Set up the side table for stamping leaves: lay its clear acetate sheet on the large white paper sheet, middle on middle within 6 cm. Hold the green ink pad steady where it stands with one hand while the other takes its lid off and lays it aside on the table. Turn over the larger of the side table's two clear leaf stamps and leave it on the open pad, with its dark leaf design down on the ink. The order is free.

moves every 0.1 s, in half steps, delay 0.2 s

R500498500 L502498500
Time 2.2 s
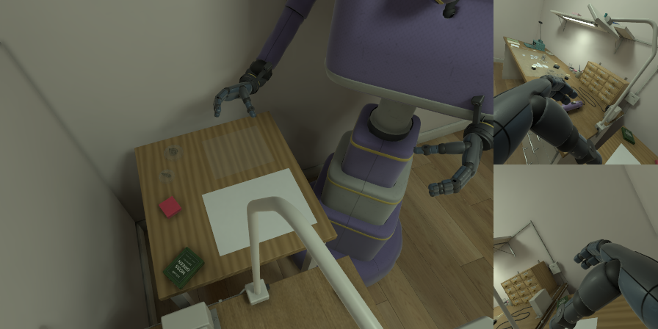C553 R486656413506521403404473488083t517489604i526592607m507592607e543601487 L588636346410544501502502600083t517511604i526408607m507408607e687604411

hold
R502498498500498502500
R503498495503496506500
R502498491504494509500
R502498489506492513500e501506492
R504500487509490517500e502508487
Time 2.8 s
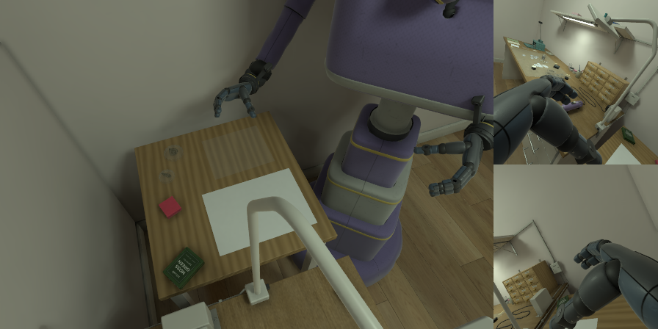C553 R486656412507523403405470486083t517489604i526592607m507592607e542601486 L588636346410544501502502600083t517511604i526408607m507408607e687603411

R505500485510488521500e498508488 L500498500
R505502483510486523500e494508487
R505506483513484524500e493508485
R507508480515480528500e491508483
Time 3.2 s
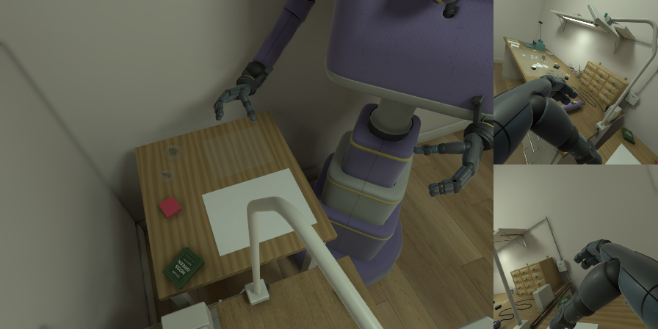C553 R487656409511529405411461478083t517489604i526592607m507592607e542602484 L588636346410544501502502600083t517511604i526408607m507408607e687603411

R507510480518480529500e490508481
R505514483518480531500e490510481
R505520485520478533500e490510479
R506524487522476533500e490510477
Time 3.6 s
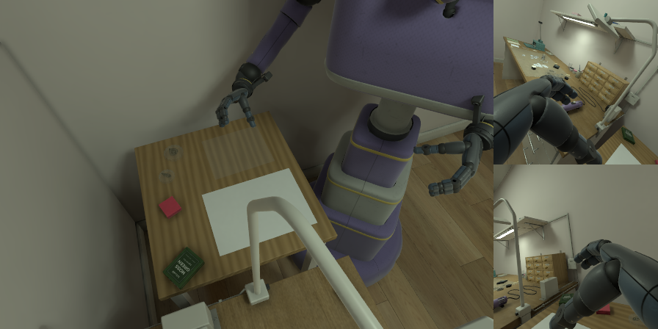C553 R488659405517544412426446459083t517489604i526592607m507592607e540604481 L588636346410544501502502600083t517511604i526408607m507408607e687603411

R506526491522474533500e490510477
R505530493524474532500e490510477
R501534496526474530500e489508476
R500538500526474530500e487508476
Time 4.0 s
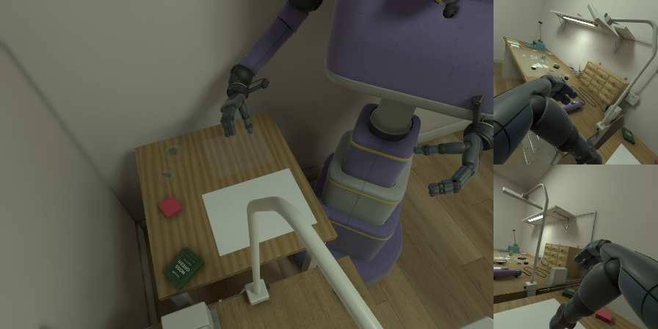C553 R489665403519562424451439438083t517489604i526592607m507592607e538606476 L588636346410544501502502600083t517511604i526408607m507408607e687603411

R499540504528474529500e487508476
R496540509527474528500e489506476
R496540513529476525500e489506476
R495538517529476523500e490506477
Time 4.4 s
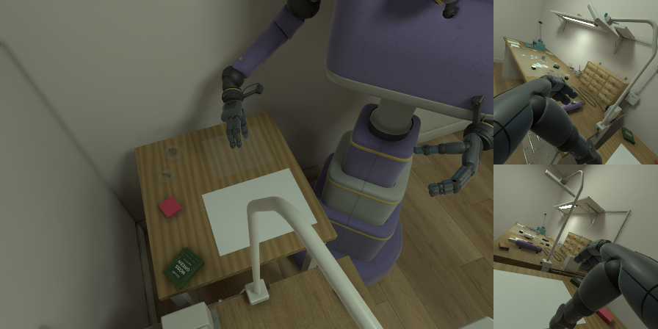C553 R489675404516580442478445419083t517489604i526592607m507592607e536608471 L588636346410544501502502600083t517511604i526408607m507408607e687604411

R493536520528476521500e490504477
R492536522528478519500e490504477
R490532524528478517500e490504477
R493528526525480514500e490504479
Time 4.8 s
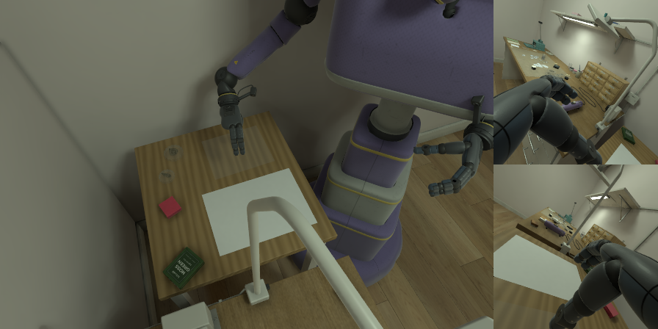C553 R487684408511592462502462408083t517489604i526592607m507592607e533609465 L588636346410544501502502600083t517511604i526408607m507408607e687603411

R493526526525482512500e492504481
R493522526522482510500e492504481
R494520523522484508500e493502483
R496516521520486507500e496500487
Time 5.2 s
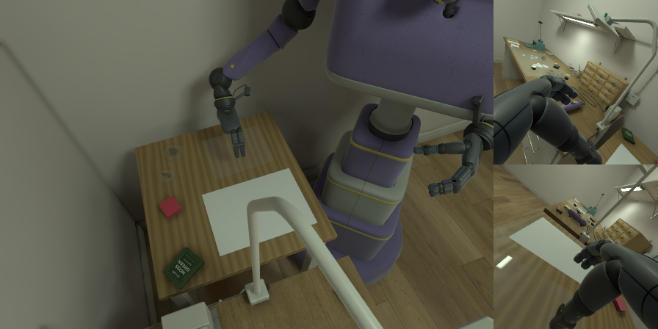C553 R485690414505598481519481404083t517489604i526592607m507592607e531610461 L588636346410544501502502600083t517511604i526408607m507408607e687603411

R496512521515490505500e496500489
R495508517513492506500e496500491
R496506513511492504500e497500492
R498504511509494502500e497502492
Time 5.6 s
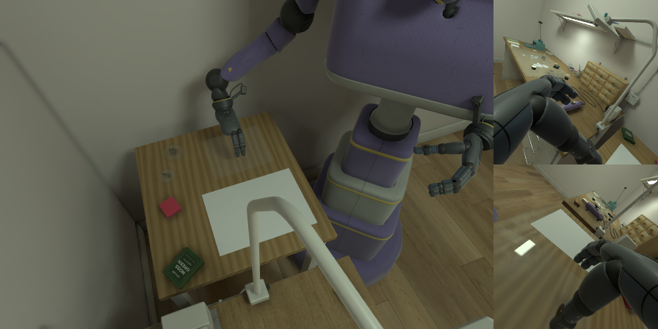C553 R484694419502600494529494404083t517489604i526592607m507592607e530610457 L588636346410544501502502600083t517511604i526408607m507408607e687604411

R499502508504496501500
hold
hold
hold
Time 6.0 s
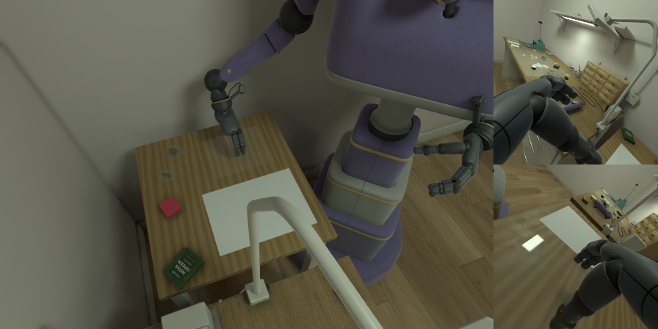C553 R483695421500600500533500406083t517489604i526592607m507592607e529611456 L588636346410544501502502600083t517511604i526408607m507408607e687604411

hold
hold
R502494500
hold
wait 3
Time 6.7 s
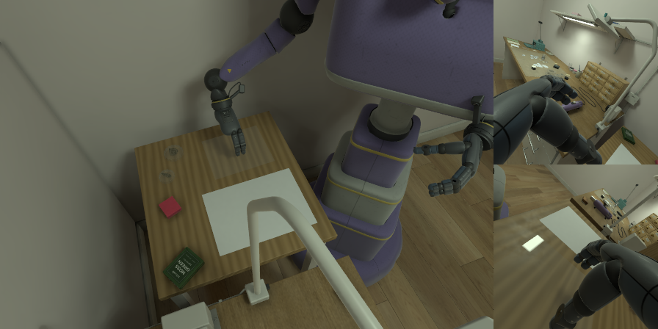C553 R483695421500600500533500406083t517489604i526592607m507592607e530611456 L588636346410544501502502600083t517511604i526408607m507408607e687604411

L502502500
Re507508503 L502506502e497508505
Re511516506 L502512502e494514509
R502496502e514522508 L500518502e493520507
Re514524510 L500520500e495524505
Re514528512 L502526500e497528505
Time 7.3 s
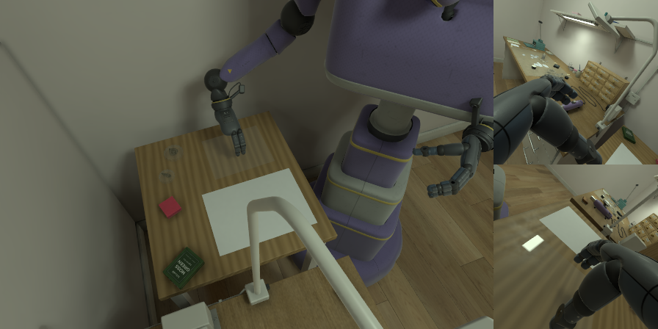C553 R483695421500600500533500406083t517489604i526592607m507592607e531612457 L588638346410544501502502600083t517511604i526408607m507408607e686605412

Re514532512 L502530500e497532505
Re514536512 L502534502e497534505
Re514538512 L502536502e497536505
Re512540512 L502538500e495538505
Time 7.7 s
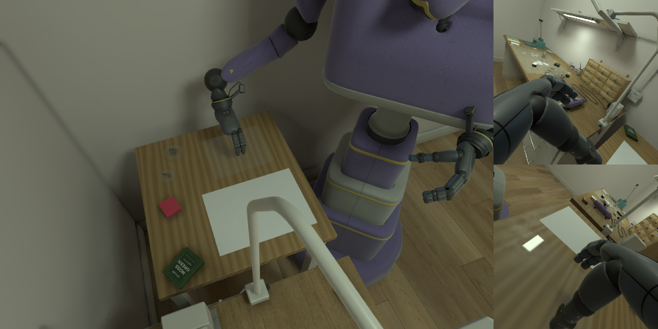C553 R483695421500600500533500406083t517489604i526592607m507592607e534618459 L588644346410544501502502600083t517511604i526408607m507408607e685611413

Re512540512 L500540500e495540505
Re510538510 L500540502e496538503
Re510538510 L502542502e496538503
Re508538509 L502542500e496538503
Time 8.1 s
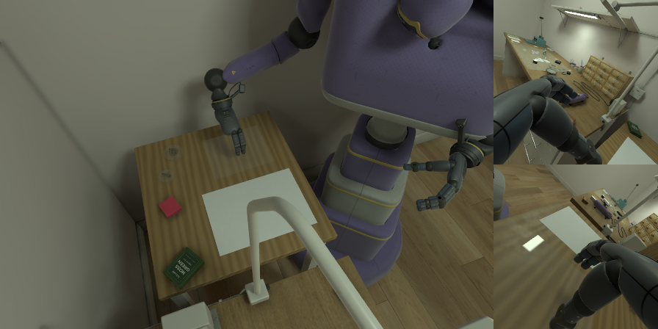C553 R483695421500600500533500406083t517489604i526592607m507592607e537627462 L588653346410544501502502600083t517511604i526408607m507408607e684619414

Re508538509 L502540500e496538503
Re505538507 L502538500e498538502
Re505538507 L502534502e499538504
Re503538508 L500530502e497538505
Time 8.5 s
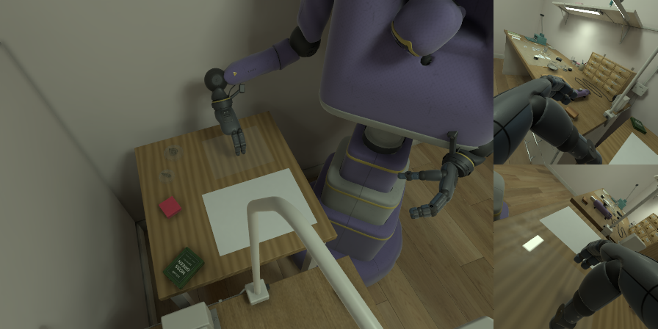C553 R483695421500600499533500406083t517489604i526592607m507592607e539635464 L588662346410544501502502600083t517511604i526408607m507408607e683628415

Re501532506 L500526500e496532503
Re501524504 L500522500e496524503
Re500518502 L502518500e498518502
R502500502 L502514502e498514502
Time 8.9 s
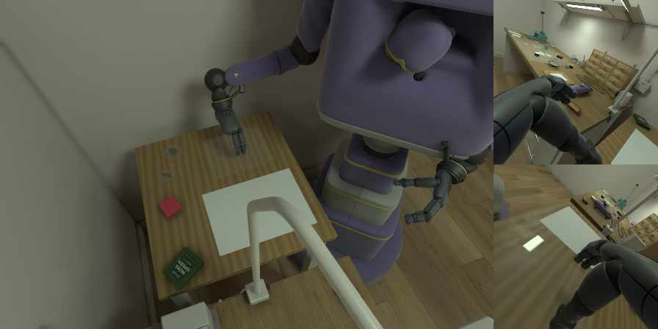C553 R483695421500600500533500406083t517489604i526592607m507592607e539643465 L588669346410544501502502600083t517511604i526408607m507408607e683635415

L502508502e498508502
Le498502502
hold
hold
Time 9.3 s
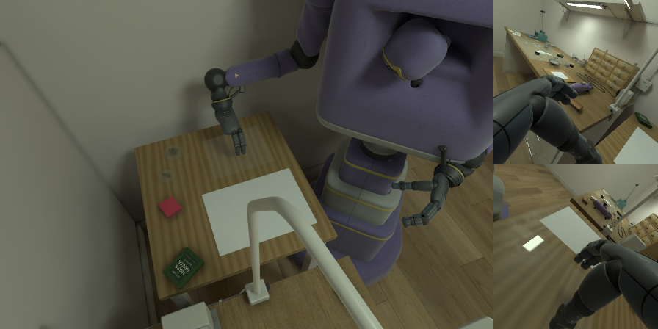C553 R483695421500600500533500406083t517489604i526592607m507592607e540646466 L588673346410544501502502600083t517511604i526408607m507408607e683639416

hold
R502522500t500504501i500495500m500495500e493498507
R502542498e487494517
R500542500i500495500m500495500e483492519
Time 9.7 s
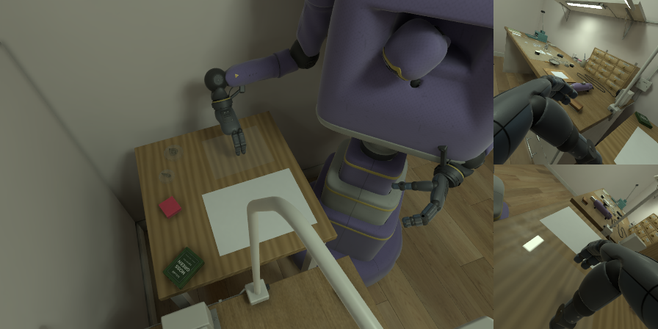C553 R483695421500600499533499406083t517489604i526592607m507592607e540646466 L588673346410544501502502600083t517511604i526408607m507408607e682638416

R500530500t500504501i500499500m500499500e485492517
R502516500t500513502i500493501m500496501e490494512
R502504500t500503500i500497500m500497500
Rt500514502i500489501m500494501
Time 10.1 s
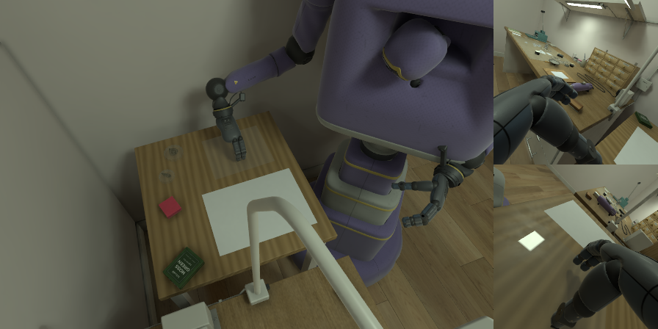C553 R483703421500600500533500406078t517493605i526587607m507587607e537645469 L588673346410544501502502600083t517511604i526408607m507408607e682638416

Rt500497499i500500499m500501499
Rt500496499m500501499
R502502500i500503499m500503499
R502506500e494496509
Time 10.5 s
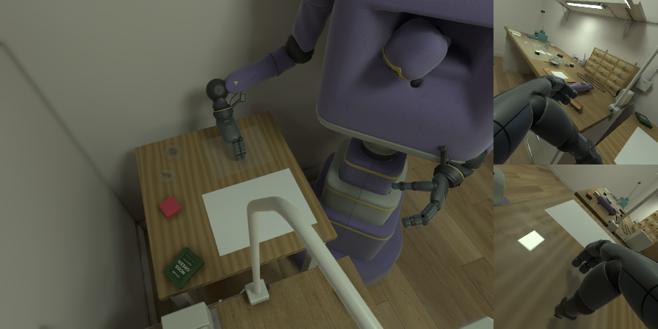C553 R483704421500600500533500406064t517502607i526582607m507582607e536644470 L588673346410544501502502600083t517511604i526408607m507408607e682638416

R502508500e490494514
R500508502e490494512
R500508502
R502508502
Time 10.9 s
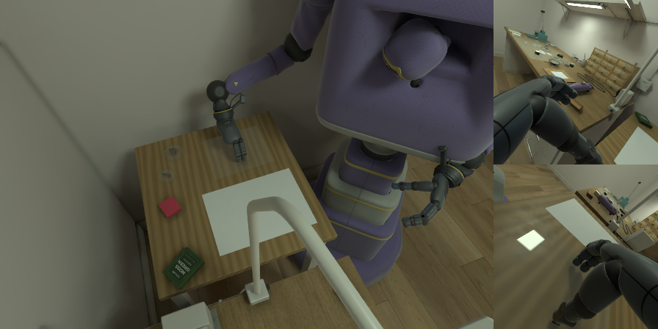C553 R483706420500600500533500406071t517497606i526584606m507584606e535644471 L588673346410544501502502600083t517511604i526408607m507408607e682638416

R502508500
R502508500
R502498502
hold
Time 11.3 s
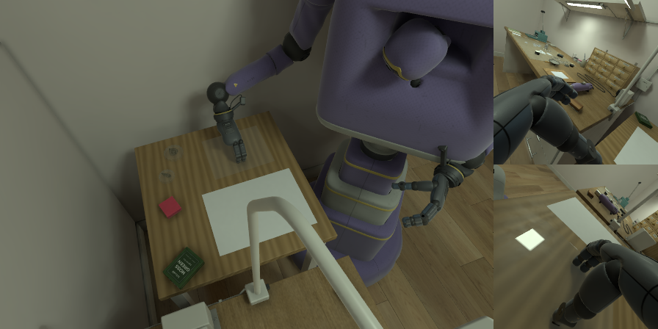C553 R483707421500600499533499406071t517496605i526583606m507583606e534643472 L588673346410544501502502600083t517511604i526408607m507408607e682638416

R500498500
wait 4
R500500500
hold
hold
Rt500507500i500493500m500493500
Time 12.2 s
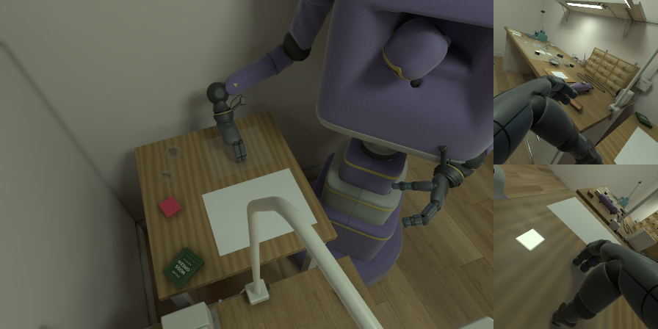C553 R483707421500600499533499406072t517496605i526584606m507584606e534643472 L588673346410544501502502600083t517511604i526408607m507408607e682638416

Rt500513500i500487500m500487500
hold
R502502502t500513500i500488500m500488500
R502502502t500512500i500488500m500488500
Rt500512500i500488500m500488500
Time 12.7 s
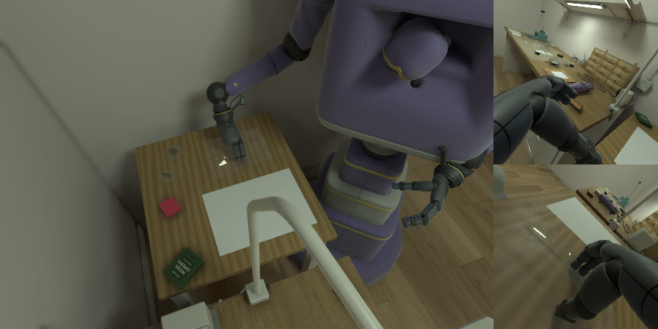C553 R483707420500600499533499406055t517504605i526574606m507574606e534643472 L588673346410544501502502600083t517511604i526408607m507408607e682638416

Rt500511500i500488500m500488500
Rt500510500i500489500m500489500
Rt500510500i500495500m500495500
Rt500511500i500496500m500496500
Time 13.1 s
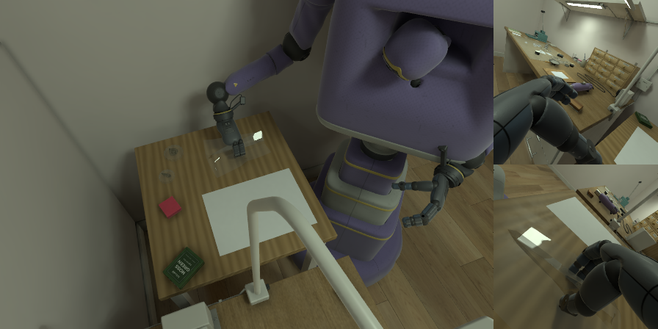C553 R483707421500600500533500406030t516514606i526560606m507560606e534643472 L588673346410544501502502600083t517511604i526408607m507408607e682638416

Rt501503499
Rt501507498i500494498m500496499
Rt501511497i500491497m500494498
Rm500495499
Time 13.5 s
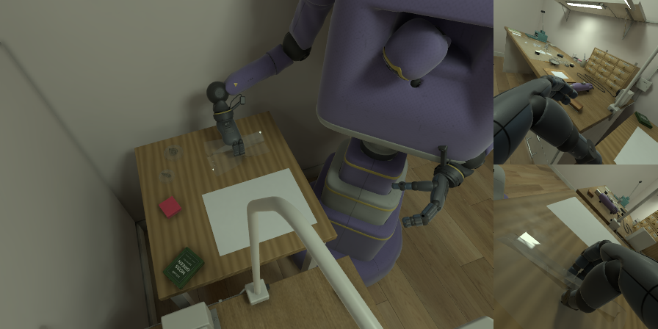C553 R483707421500600500533500406020t516519606i526555607m507555607e534643472 L588673346410544501502502600083t517511604i526408607m507408607e682638416

hold
Ri500496499m500499500
Rt500504499i500496499m500499500
hold
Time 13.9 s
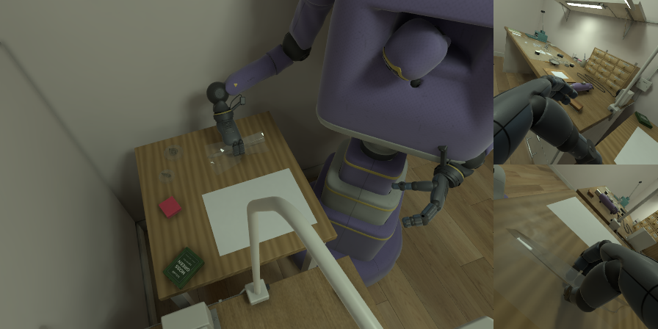C553 R483707421500600500533500406005t517528604i526549605m507549605e534643472 L588673346410544501502502600083t517511604i526408607m507408607e682638416

Rt500504500m500499501
Ri500497500
Rt500502500
Rt499501500i500498500
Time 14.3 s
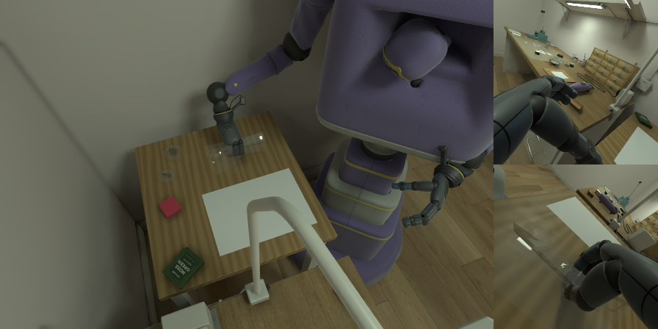C553 R483707421500600500533500406003t518529604i526547605m507547605e534643472 L588673346410544501502502600083t517511604i526408607m507408607e682638416

Rt499500500
Rt499499501m500500501
Rt499498501i500499501
R502498502i500500501
R502478502
R502452502i500499500
R502422500m500499500
R502402498
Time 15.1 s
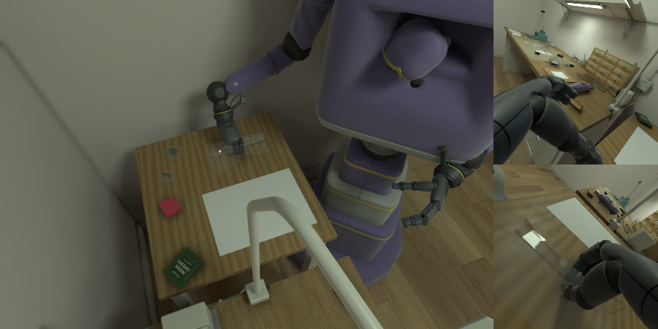C553 R483706421500600500533500406004t517527605i526547606m507547606e534643473 L588673346410544501502502600083t517511604i526408607m507408607e682638416

R506400487
R511412470e493500497
R519444440
R527478414
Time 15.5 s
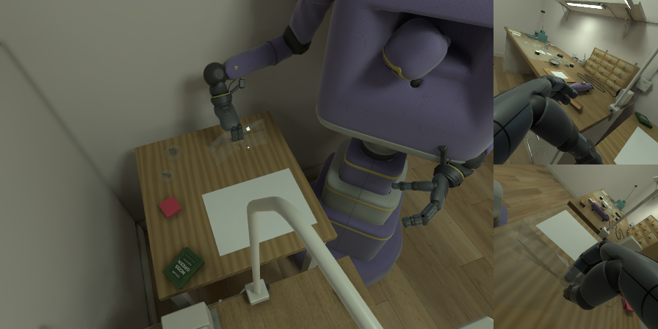C553 R483689420500600500533500406004t517527605i526546606m507546606e534641477 L588673346410544501502502600083t517511604i526408607m507408607e682638416

R528494399
R528498399
R530498399e484516446
R529498401e475510452
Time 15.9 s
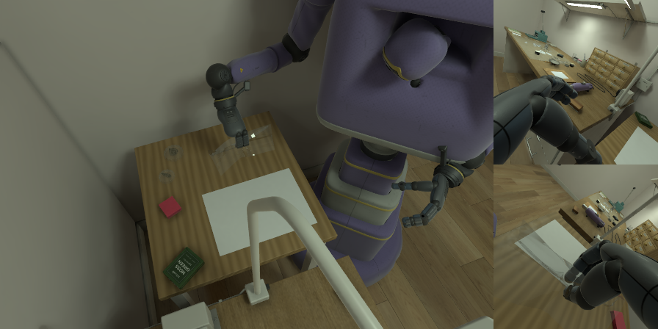C553 R488680403500600500533500406003t517527605i526546606m507546606e532644469 L588673346410544501502502600083t517511604i526408607m507408607e682638416

R529498401e479510443
R529502403e479506441
R527518416e479502453
R521538435e490502459
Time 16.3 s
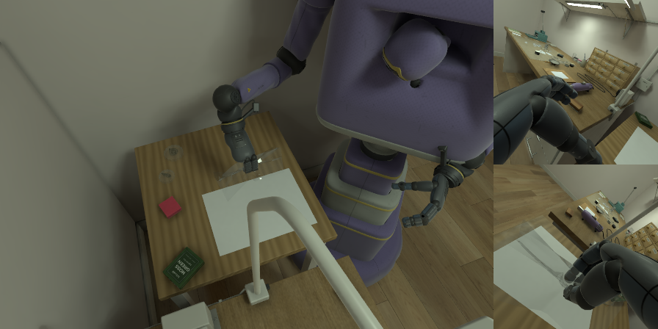C553 R493680383500600500533500406003t517527605i526546606m507546606e528647457 L588673346410544501502502600083t517511604i526408607m507408607e682638416

R512558463e503504473
R506568487e499500494
R502566500e489496506
R499556504e491498504
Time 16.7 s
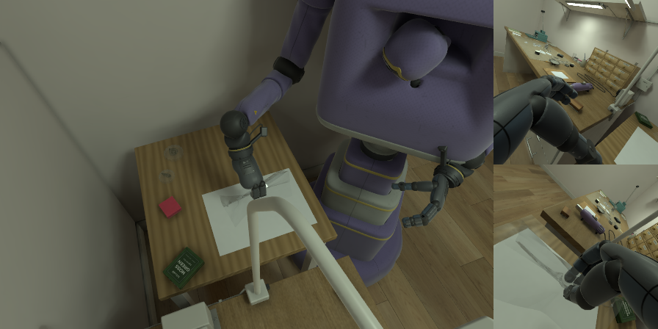C553 R498688366500600500533500406003t517527605i526546606m507546606e526648448 L588673346410544501502502600083t517511604i526408607m507408607e682638416

R501546504e498500498
R502536502
R502524502
R502514502
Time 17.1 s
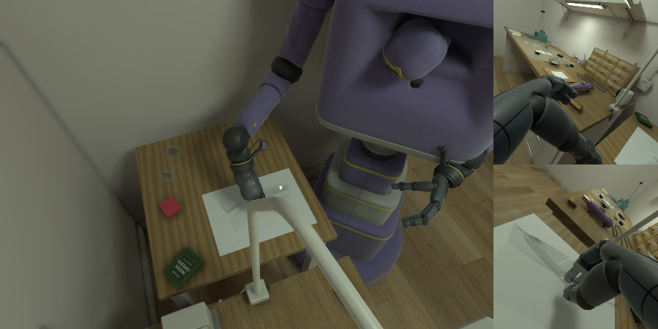C553 R498701366500600500533500406003t517527605i526546606m507546606e525647448 L588673346410544501502502600083t517511604i526408607m507408607e682638416

R500506500
hold
Rt500501500
hold
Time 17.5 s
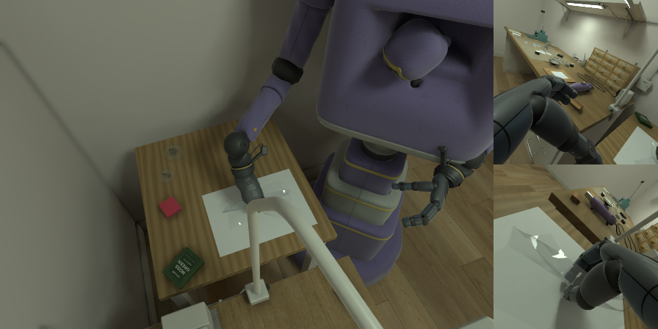C553 R499705366500600500533500406004t517527605i526546606m507546606e525647447 L588673346410544501502502600083t517511604i526408607m507408607e682638416

hold
Rt500494501i500508502m500509502
Rt500482501i500524502m500519502
Rt500474500i500532500m500529501
Rt500478499i500527498
Ri500517498m500517498
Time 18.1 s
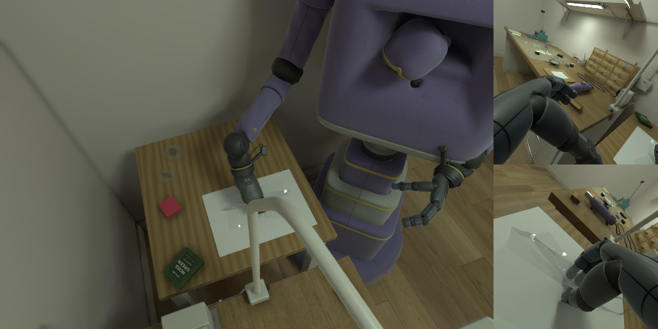C553 R498705366500600500533500406026t517517607i526559608m507559608e525647447 L588673346410544501502502600083t517511604i526408607m507408607e682638416

hold
hold
hold
hold
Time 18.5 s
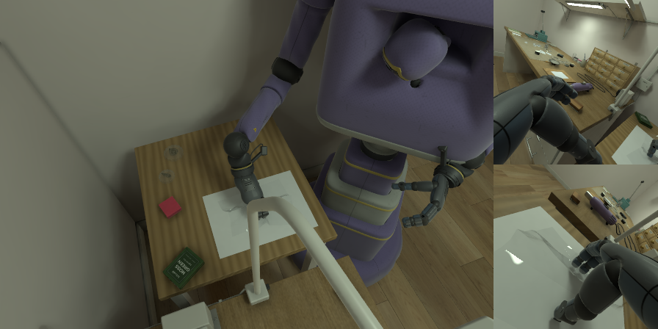C553 R498705366500600500533500406065t517500605i526581607m507581607e525647447 L588673346410544501502502600083t517511604i526408607m507408607e682638416

R502476502t500495500i500505500m500505500 L498496498497510494500
R500454500t500490499i500511500m500511500 L491494496494520487500
R494446491505498505500 L484492491492530479500
R489452482508496509500t500494499 L480492489491536475500
R478466469511494514500 L479492487489540474500
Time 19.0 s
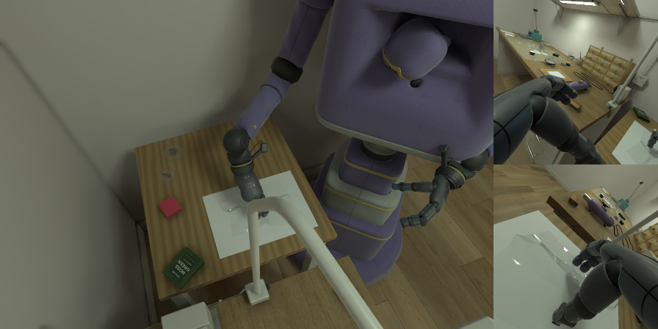C553 R498701366500600500533500406075t517495605i526585607m507585607e524647448 L587673346413548506509504599083t517511604i526408607m507408607e685640411

R473482462513492518500 L480492489489540474500
R468488459514490520500 L478492490489540474500
R468492459514490522500 L478492492487542474500
R470492461514490522500 L476494492485542474500
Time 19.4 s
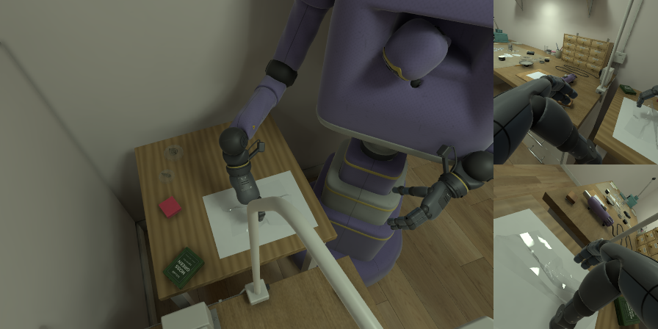C553 R494694361492599506536509407083t517489604i526592607m507592607e519646442 L583672344426563523534507594083t517511604i526408607m507408607e690642388

R473492462514490522500e469482451 L474496491486542478500
R475492464513490524500e464478458 L470498489483542483500
R476492468513490524500e463474462 L465500488479542487500
R479492473513492524500e465474466 L459500489478544492500
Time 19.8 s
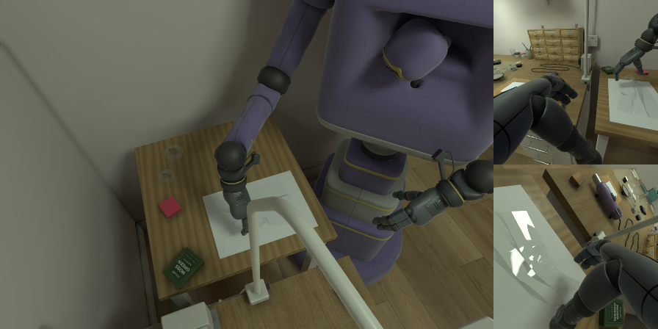C553 R486693351473595517541527413083t517489604i526592607m507592607e513643430 L578672342451580536566506575083t517511604i526408607m507408607e687641363

R480494479511492524500e470476471 L457504488477544498500
R485494482511490524500e475478474 L455506488476542504500
R487494486511490524500e479478475 L453508488475542507500
R488496488508492523500e482480477 L453508490475542509500
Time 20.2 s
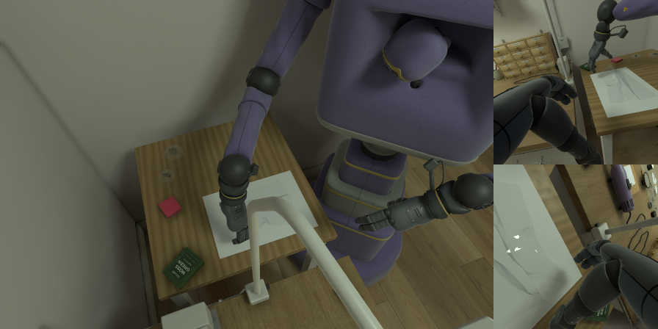C553 R481691345455586523540543419083t517489604i526592607m507592607e505637423 L570673339469588535587511548083t517511604i526408607m507408607e678636346

R488496488508492521500e484478477 L453508488473542509500
R488496488508490519500e484478477 L453510488474542511500
R486496488505490517500e484480479 L452510491472540511500
R484496489502490510500e485482484 L452512493470538514500
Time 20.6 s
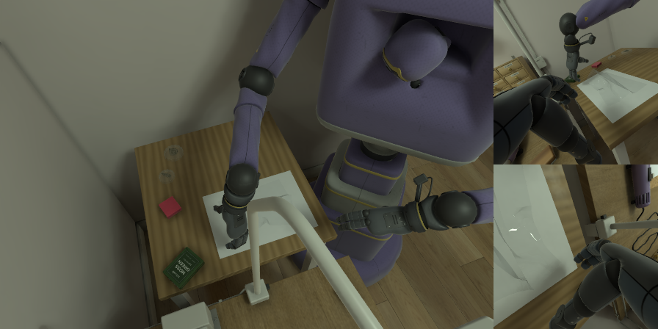C553 R477691342441576525537554424083t517489604i526592607m507592607e501633418 L561676337473592529596521520083t517511604i526408607m507408607e666631335

R480496489499488504500e484482489 L448514493468536516500
R480498489495486495500e479480496 L446518494467532518500
R478500490490484488500e474478501 L446520496463530521500
R474500491487482482500e474480505 L447522498462526523500
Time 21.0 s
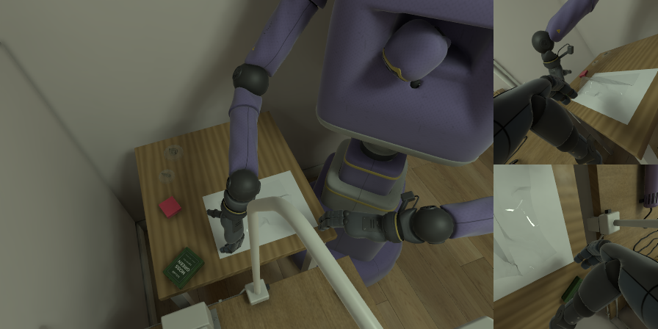C553 R473690339431569523537560429083t517489604i526592607m507592607e497629415 L550679334471594517594531486083t517511604i526408607m507408607e653628331

R474500491486482478500 L447522500464524525500
R478498490486486478500 L455520500469520520500
R482496493489488482500 L465516498475516517500
R489498496492492489500 L478510500482512511500
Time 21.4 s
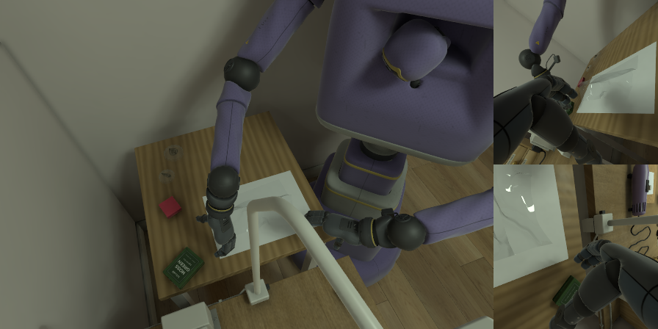C553 R467692336438578507553548430083t517489604i526592607m507592607e492625416 L536684332456590498581538455083t517511604i526408607m507408607e640631337

R496498499495496493500 L486504503487508508500
L496500501
hold
hold
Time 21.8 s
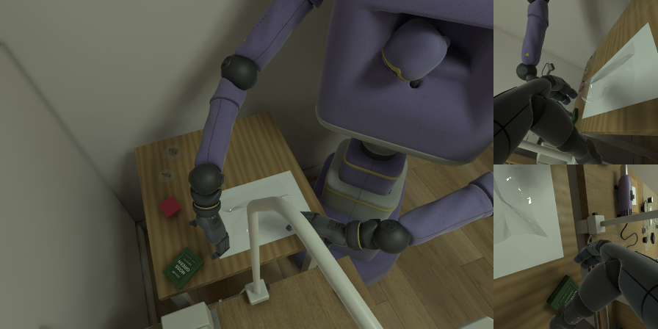C553 R464692334446584498561539431083t517489604i526592607m507592607e491623416 L529687332448585490573538444083t517511604i526408607m507408607e632632342

hold
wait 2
L504494501
hold
hold
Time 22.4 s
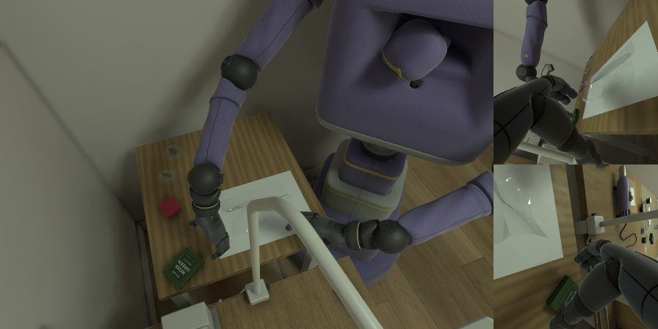C553 R464692334446584498562537431083t517489604i526592607m507592607e491623416 L529687332447584489572538442083t517511604i526408607m507408607e632632342

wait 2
L502496502
Re498506498 L502494502e505504493
R504494501 Le506510489
Re492512503 Le508512488
Re492512503 Le508512486
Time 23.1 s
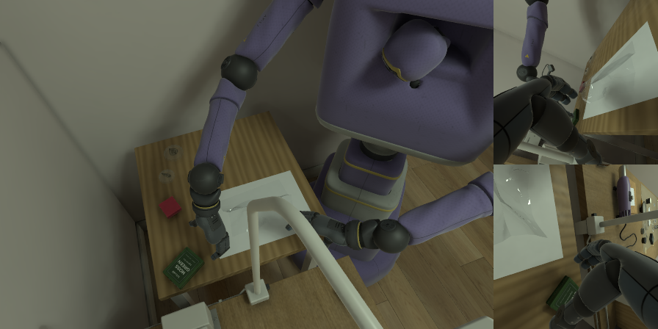C553 R464692334447584498562537431083t517489604i526592607m507592607e490624416 L529687332447584489572538442083t517511604i526408607m507408607e633633341

Re492516501 Le507514484
Re491518504 Le509518484
Re489520504 Le511520482
Re487524504 Le510522478
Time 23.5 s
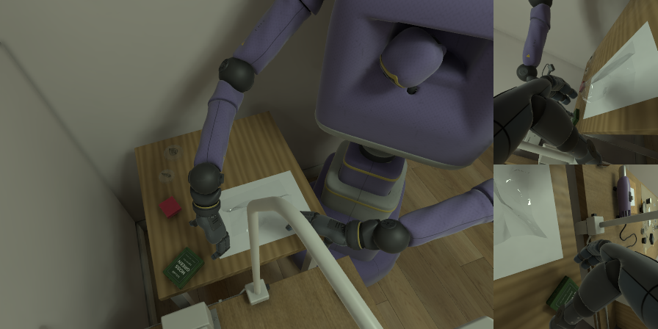C553 R465692334446584498562537431083t517489604i526592607m507592607e489627418 L529687332447584489572538442083t517511604i526408607m507408607e635636338

R502494502e487526504 Le510522476
R502494502500498500500e486526503 Le510522476
Re486528503 L502494502e510524476
Re484530501 Le509528474
